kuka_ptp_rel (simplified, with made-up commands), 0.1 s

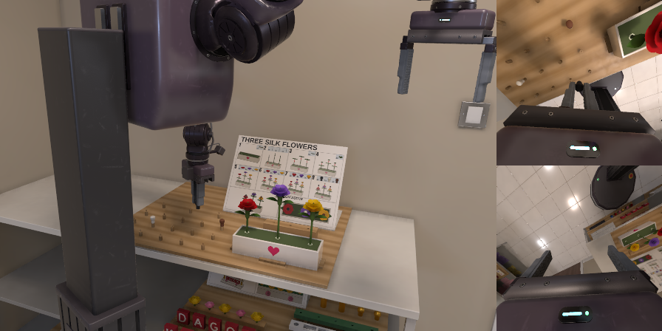R joints 27 138 -18 124 -76 43 111, 291 -439 558, 0 0 -100, 0 100 0, 110. L joints 67 57 -112 117 -57 -29 -41, 303 220 160, 0 0 -100, -9 -100 0, 15. Torso joints 934. Base. Camera -395 -692 622, 68 68 -29, 71 -70 3

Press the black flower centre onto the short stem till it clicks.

R: PTP_REL {A1 0.06, A2 0.01, A3 -0.03, A4 0.03, A5 -0.01, A6 0.01, A7 -0.01}
L: PTP_REL {A1 1.41, A2 -3.24, A3 1.93, A4 -0.54, A5 -3.51, A6 1.71, A7 3.73}
L: GRIP(0.2)
